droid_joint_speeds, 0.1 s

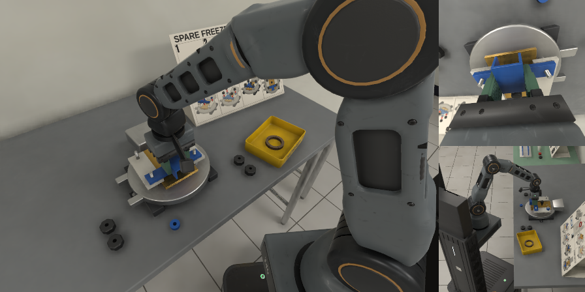R joints 40 18 110 0 51 17, 380 -269 96, 0 -1 -100, 84 55 -1, 40. Torso joints 456. Base. Camera 311 108 529, -8 -70 -71, -100 9 2

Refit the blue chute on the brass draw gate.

[0.00, 0.00, 0.00, 0.00, 0.00, 0.00, 0.45, 0.000, 0.000, 0.000, 0.00]
